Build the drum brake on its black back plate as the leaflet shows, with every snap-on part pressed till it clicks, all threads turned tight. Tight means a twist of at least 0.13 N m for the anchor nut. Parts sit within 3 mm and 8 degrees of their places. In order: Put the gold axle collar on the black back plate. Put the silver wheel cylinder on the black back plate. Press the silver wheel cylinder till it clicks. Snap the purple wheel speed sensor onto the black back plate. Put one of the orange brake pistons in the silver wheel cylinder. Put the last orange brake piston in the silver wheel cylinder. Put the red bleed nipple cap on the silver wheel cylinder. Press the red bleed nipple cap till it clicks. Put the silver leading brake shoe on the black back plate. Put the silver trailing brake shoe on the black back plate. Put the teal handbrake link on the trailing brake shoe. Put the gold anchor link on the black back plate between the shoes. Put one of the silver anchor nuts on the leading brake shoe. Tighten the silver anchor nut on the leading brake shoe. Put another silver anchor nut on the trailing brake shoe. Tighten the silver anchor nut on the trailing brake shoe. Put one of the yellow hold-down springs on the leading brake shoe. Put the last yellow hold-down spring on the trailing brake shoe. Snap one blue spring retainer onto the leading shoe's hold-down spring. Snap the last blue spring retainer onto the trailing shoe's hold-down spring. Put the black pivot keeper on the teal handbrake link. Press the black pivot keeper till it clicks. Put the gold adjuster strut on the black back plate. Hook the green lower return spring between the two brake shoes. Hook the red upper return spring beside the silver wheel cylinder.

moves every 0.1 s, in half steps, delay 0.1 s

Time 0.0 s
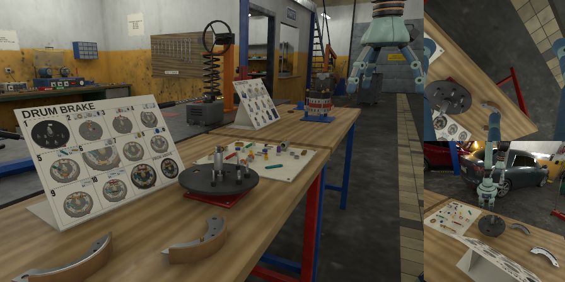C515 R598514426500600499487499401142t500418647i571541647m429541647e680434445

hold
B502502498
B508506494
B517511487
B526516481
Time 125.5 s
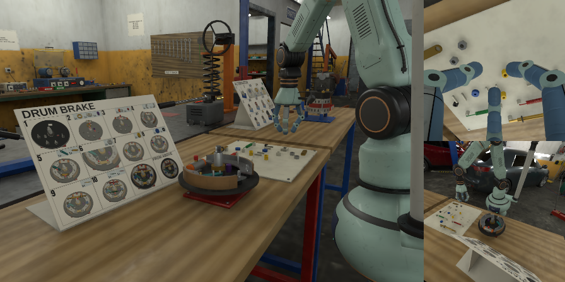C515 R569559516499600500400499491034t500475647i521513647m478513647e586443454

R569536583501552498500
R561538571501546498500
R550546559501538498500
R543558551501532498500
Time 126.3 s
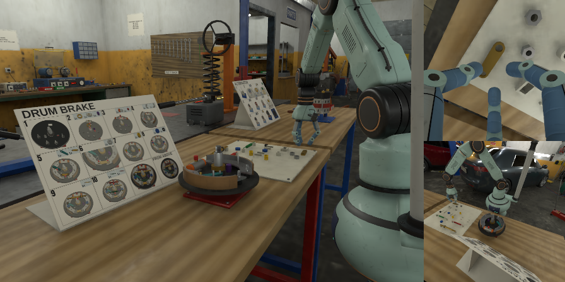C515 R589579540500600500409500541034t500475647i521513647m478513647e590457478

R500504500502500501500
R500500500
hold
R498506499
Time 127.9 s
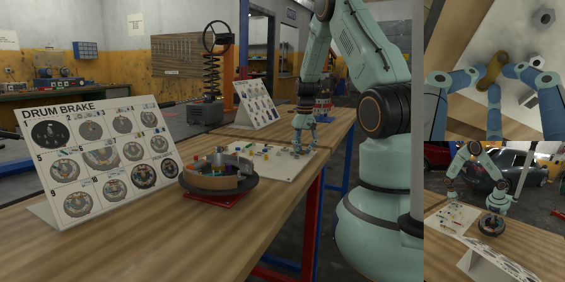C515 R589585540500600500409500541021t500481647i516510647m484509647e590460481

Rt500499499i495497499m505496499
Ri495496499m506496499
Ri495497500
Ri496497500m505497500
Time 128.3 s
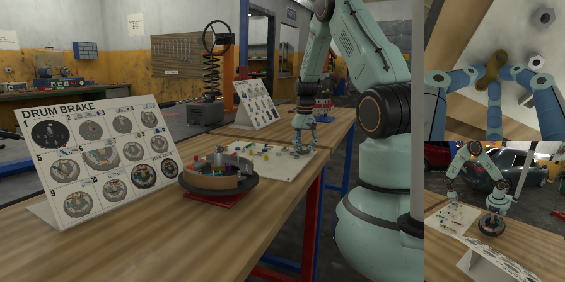C515 R588586540500600500409500541016t500479647i511507647m489507647e590460481

Ri495497500m505496500
Rt500501500i495496500m505496500
Ri495496499m505496499
Rt500504498i495496497m505496497
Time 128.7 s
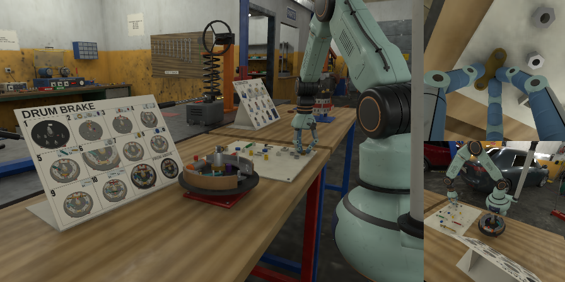C515 R588585540500600501409499541010t500478647i507505648m493505648e590459481

R501502498t500508497i493495495m508494495
R501496498i492495495m508494495
R500486500t500507498
R500474500t500506498i491495495m509495495
R500470500t500507497m510495494
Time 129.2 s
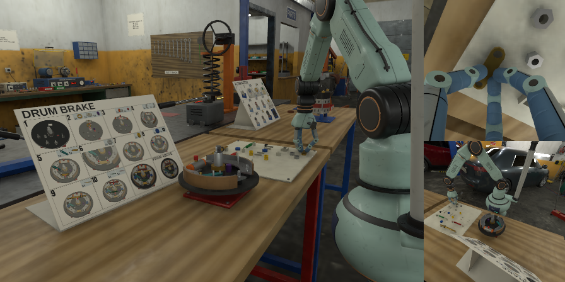C515 R589583540500600500409500541005t500481646i506503646m494503647e590458480

R500480500t500508497i489494494m511494493
Rt500509496i488494493m512493492
Ri487493492m513493492
Rt500510495i487493491m514492491
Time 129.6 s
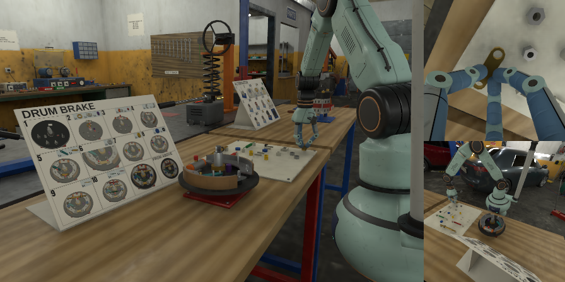C515 R589580540500600500409500541005t500481646i506503646m495503647e590457478

R498496499t500511495i486492490m515492490
R497480495t500512494i485492489m516491489
R492462485t500513494i484491489m517490488
R475450464t500514493i483491488m518490487
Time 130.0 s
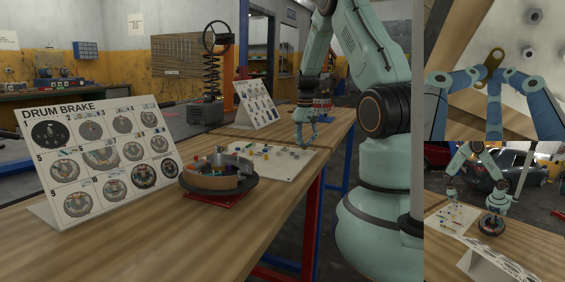C515 R588577539500600500409499541005t500481646i506503646m495503646e590454475

R459446446498502499500t500515493i482490487m519489486
R449452429t500516492i481489486m520489485
R445462423498502499500i480489485m521488484
R442470420t500517491i479488484m521488483
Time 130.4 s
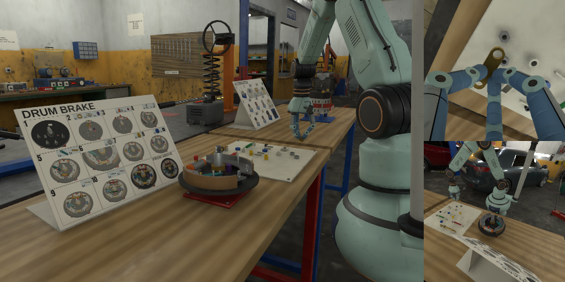C515 R579566526500600500409500542004t500481646i506503646m495503646e587445460

R440474419500502500500t500518490i478488483m522487482
R440478416500504500500t500519490i477487482m523487481
R440482416
R438484415497502500500
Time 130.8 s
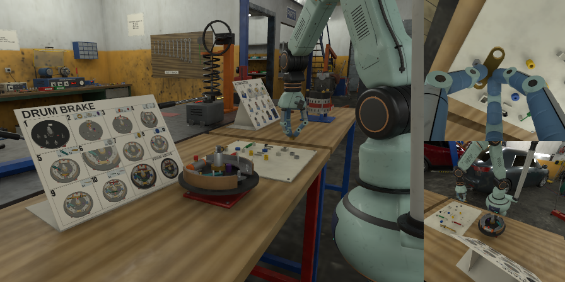C515 R568561510501600501410501543004t500482646i505503646m495503646e585441448

R438484415497502500500
R440484416497502500500
R438484418497502500500
R437484416499504502500
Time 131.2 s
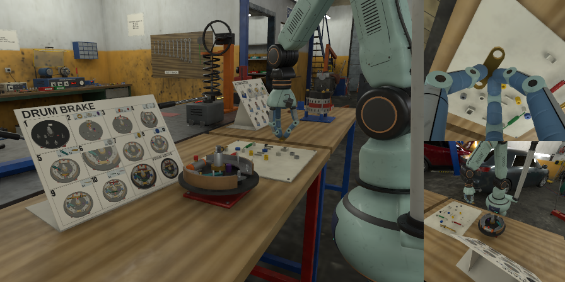C515 R553557489502600500411502545004t500482646i505503646m495503646e587437434

R438484415
R440484416497502500500
R440486416497502500500
R437490416497502500500
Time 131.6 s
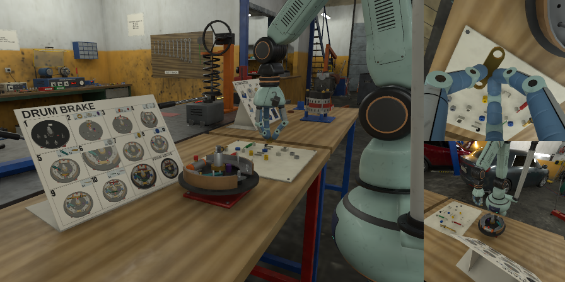C515 R540554471502600500412502547004t500482646i505503646m495503646e589436427

R437494414497502500500
R435500415497502500500
R437508416497504500500
R443524424
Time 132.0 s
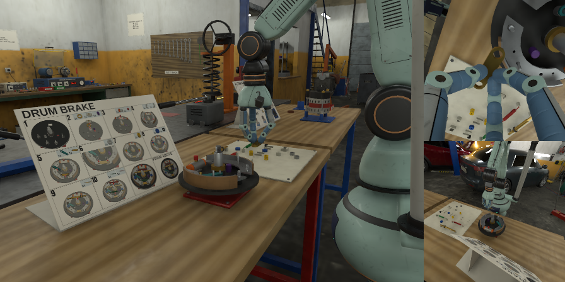C515 R528553454503600500412503548004t500482646i505503646m495503646e588436427

R453540435
R469546462
R487542487
R497526497
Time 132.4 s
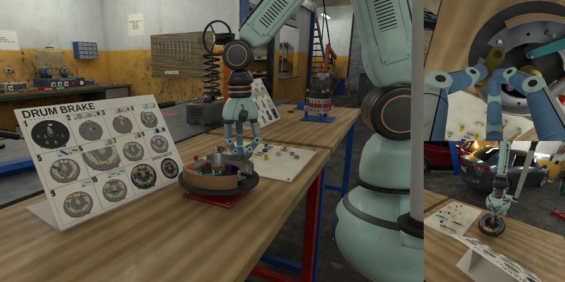C515 R519561440503600499413503549004t500482646i505503646m495503646e577438428

hold
hold
hold
R500502500
R500504500500502503500
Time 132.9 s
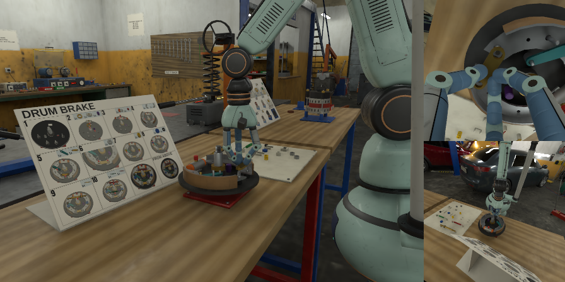C515 R518563440503600499413503549004t500482646i505503646m495503646e576439429

R500510500
R500514500
R500516500
R500516500
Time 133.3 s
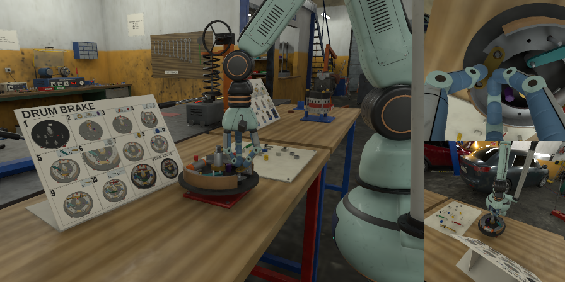C515 R518566440501600499413502550004t500482646i505503646m495503646e574439429

R500516500
R500514500
hold
R500502500
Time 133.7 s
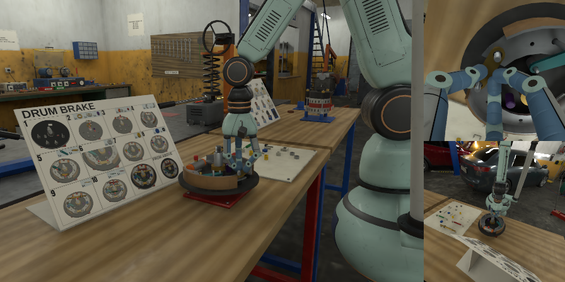C515 R518569440501600499413502550004t500482646i505503646m495503646e572440430

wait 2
Rt500517491i480489484m520488484
Rt500511495i491495492m508495492
Rt500503499i505503499m494503499
Rt500500501i510506501m489506501
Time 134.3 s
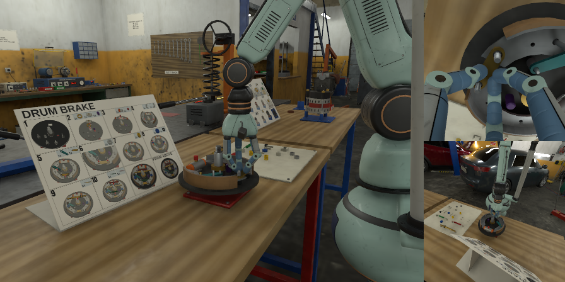C515 R518569440501600499413502550005t500482646i506503645m495503645e572440430

hold
hold
R500490503500498500500
R503470505
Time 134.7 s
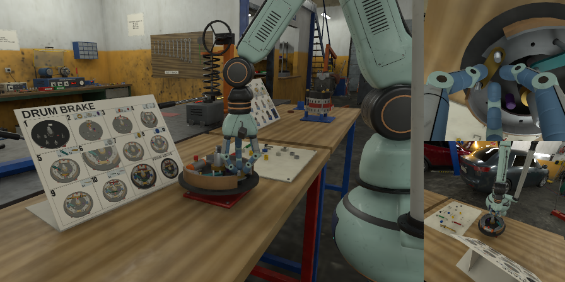C515 R519569440502600499413502550019t500482647i515509647m485509647e573440429

R518456523500492500500t500497500i503502500m497502500
R537456549500482500500
R552464569500474500500
R560480581500470500500
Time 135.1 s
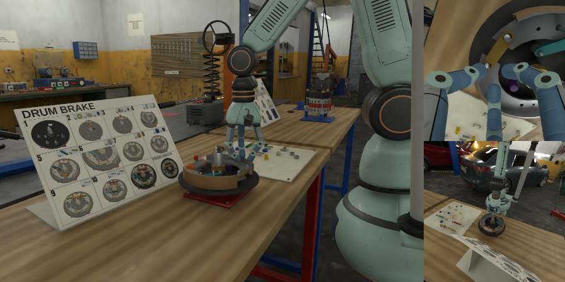C515 R524560448501600499409502541025t500479647i517510647m482510647e583437428

R565492585501468498500
R565500585501468498500
R566504586501466498500
R565508585503468500500
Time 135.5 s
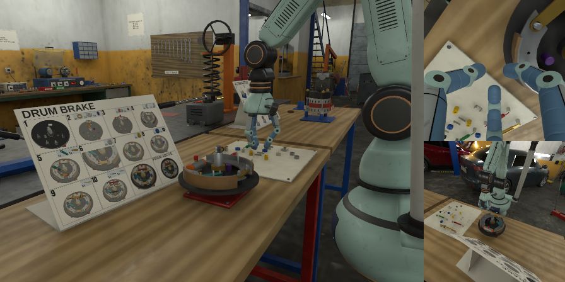C515 R538558467501600498402501518026t500479647i518511647m482511647e587436429

R566510586503468500500
R566512586501466498500
R563512586501466498500
R563512586501468498500
